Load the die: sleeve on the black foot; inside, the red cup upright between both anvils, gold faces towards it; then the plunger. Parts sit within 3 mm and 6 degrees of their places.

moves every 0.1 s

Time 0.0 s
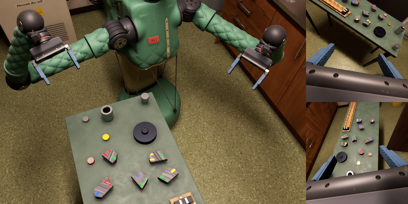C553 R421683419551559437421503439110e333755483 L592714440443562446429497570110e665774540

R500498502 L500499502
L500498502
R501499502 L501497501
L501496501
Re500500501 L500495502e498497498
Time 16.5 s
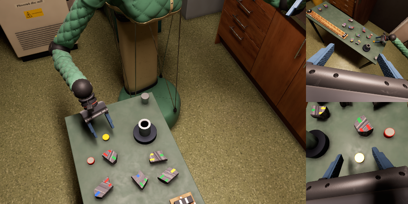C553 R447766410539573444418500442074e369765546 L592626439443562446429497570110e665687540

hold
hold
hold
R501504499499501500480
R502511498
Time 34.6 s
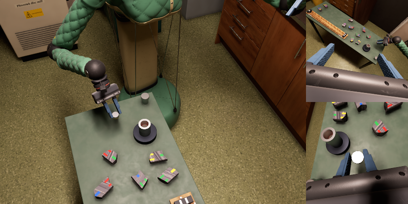C553 R463751422538574444418500443030e369765539 L592626439443562446429497570110e665686540

R551494489500493500500
R548495489500494500500
R544496490500495500500
R536498492500496499500
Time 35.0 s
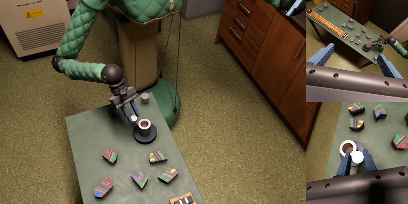C553 R483750416542574448423500437030e378768521 L592626439443562446429497570110e665686540

R529499494499497499500
R518501497
R510503499500499500500
hold
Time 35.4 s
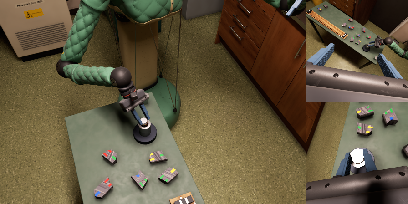C553 R493751414544574449424500434030e384770515 L592626439443562446429497570110e665686540

R501500501
hold
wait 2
R500500501
R500502501
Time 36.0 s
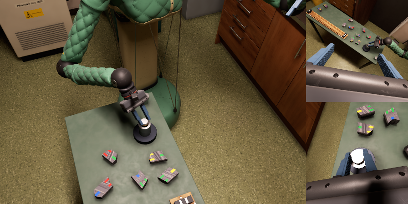C553 R493752414544574449425500434030e384770515 L592626439443562446429497570110e665686540

R500503501
R500504502
R500504502
R501503501
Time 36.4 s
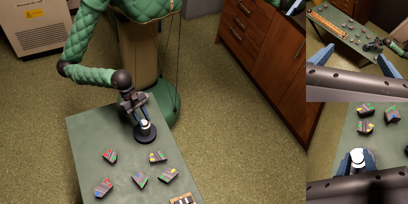C553 R493754414544574449425500434030e384770517 L591626439443562446429497570110e665686540

hold
hold
R500498502
hold
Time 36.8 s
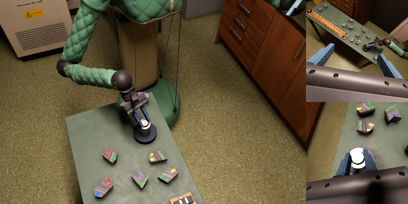C553 R493755414544574449425500434030e384770517 L592626439443562446429497570110e665686540

hold
hold
R500498501500500500533
hold
hold
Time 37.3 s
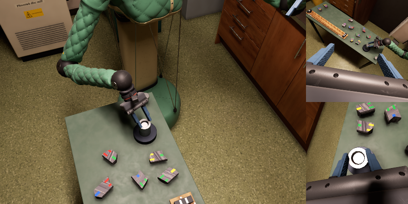C553 R493755414544574449425500434054e384770517 L592626439443562446429497570110e665686540

hold
hold
hold
R500495503
R500490504499498500500
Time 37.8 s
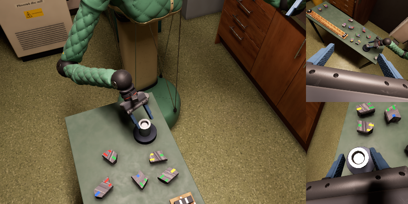C553 R493754414545574449425500434063e384770517 L592626439443562446429497570110e665686540

R500488511499495500500
R500491523500492500500e490495502
R499495534500488500500e483492509
R499499540500484500500e477487511
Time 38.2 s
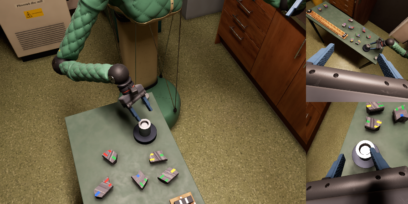C553 R492751424551574456435499424063e378768519 L591626439443562446429497570110e665686540

R499501541500482500500e472484510
R499503539501481500500e473482508
R499503538501481501500e475482506
R499504537500481501500e476481505
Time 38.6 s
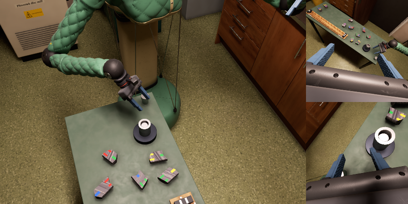C553 R492753441561574472458499409063e366760525 L591626439443562446429497570110e665686540

R499505538500481500500e476482504
R499506539501482500500e478482504
R499508538501483500500e482484504
R499510535500485500500
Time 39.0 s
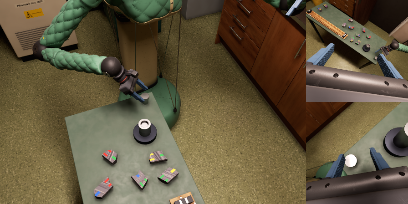C553 R491756455565575487480500402063e355752529 L591626439443562446429497570110e665686540

R500511526500489500500
R502511516500493500500
R503509508
R502503503500499500500
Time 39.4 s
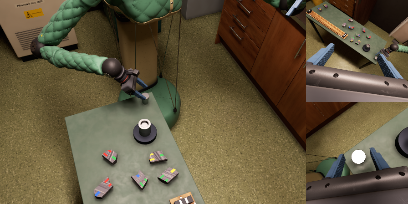C553 R492761462567574494492500400063e352749532 L592626439443562446429497570110e665686540

hold
hold
hold
R501504501
R503510501
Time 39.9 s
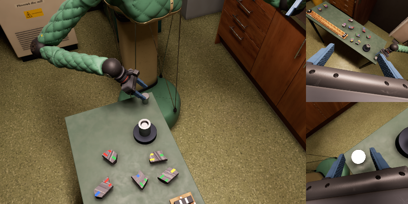C553 R492762462567574494492500400063e353750532 L591626439443562446429497570110e665686540

R503515501
R502516501500500501500
R501513501
R501508501
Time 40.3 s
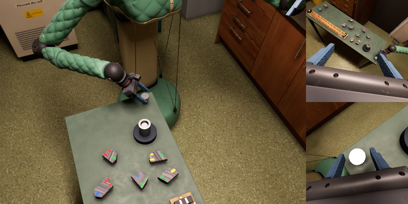C553 R493768462566575495492500400063e354751534 L592626439443562446429497570110e665686540

R500503501
hold
hold
hold
R500499502500500500470
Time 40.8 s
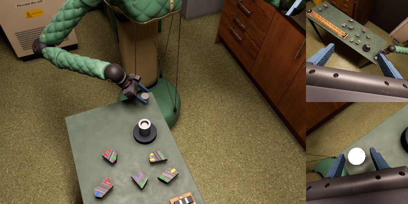C553 R493769462566575495492500400063e354751534 L591626439443562446429497570110e665686540

hold
hold
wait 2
R501499501500500500492
R501495501
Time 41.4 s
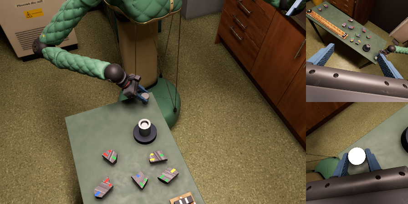C553 R493769462566575495492500400041e354751534 L591626439443562446429497570110e665686540

R500488501500501500500
R501477498500503500500
R501466495500506500500
R503458488499509500500
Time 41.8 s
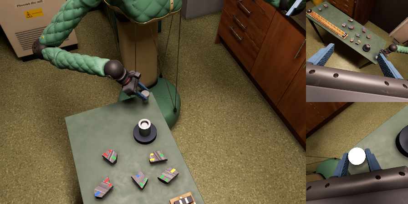C553 R493761461565575492487501401041e354751531 L592626439443562446429497570110e665686540

R505456477499512499500e520512473
R507461466500514499500e528516466
R509469456500516500500
R510479452499517500500
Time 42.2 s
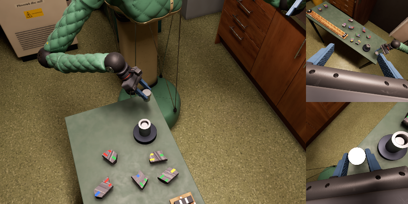C553 R496746447562575479468500405041e364756519 L592626439443562446429497570110e665686540

R511486449499517499500
R510492450500517499500
R509495450500517500500
R508495453499516500500e537513472
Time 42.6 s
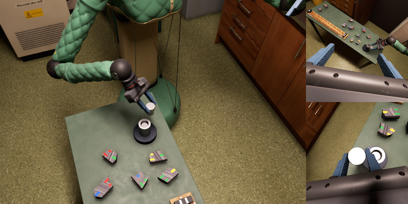C553 R500743424555575464445501417041e378762505 L591626439443562446429497570110e665686540

R506496460499513500500e532510477
R503497468500510500500e524506481
R499496474500507500500e517502485
R493496487499506500500e508501493
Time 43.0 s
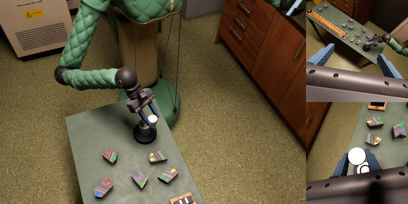C553 R502742408549575456433500426041e387764498 L592626439443562446429497570110e665686540

R487495502499505500500e499502503
R483497513500505500500e494503512
R482499519500506500500
R486503517500505500500
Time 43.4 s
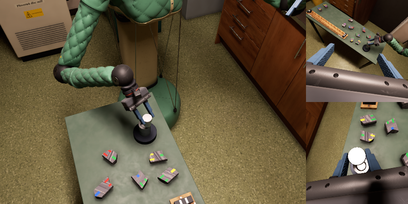C553 R495742411545575452427500432041e384765504 L591626440443562446429497570110e665686540

R492506511
R497505505500501500500
hold
hold
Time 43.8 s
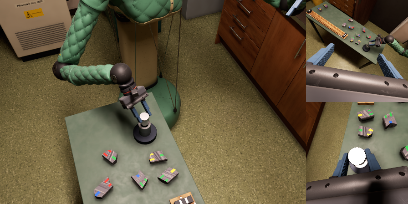C553 R493744414544575451425500434041e382766508 L592626439443562446429497570110e665686540

hold
R500497502499500500500
hold
hold
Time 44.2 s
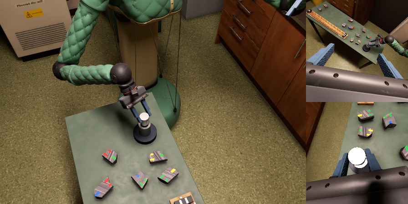C553 R493744414544575450425500434041e382766508 L591626439443562446429497570110e665686540

R500498502
R500500502
R500502502
R500503502
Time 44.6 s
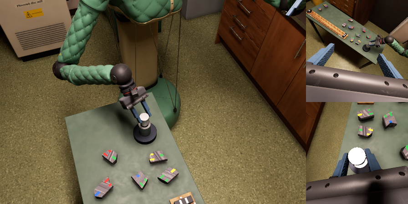C553 R493746414544575450425500434041e382766509 L592626439443562446429497570110e665686540

R500503502
R500503502
R500503502
R500503502
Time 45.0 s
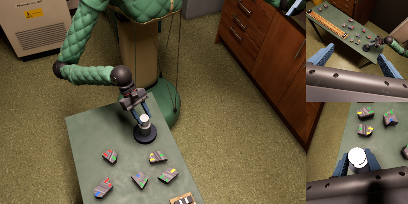C553 R493748414544575450425500434041e381766510 L591626439443562446429497570110e665686540

R501503502
R501502501
R500500501
hold
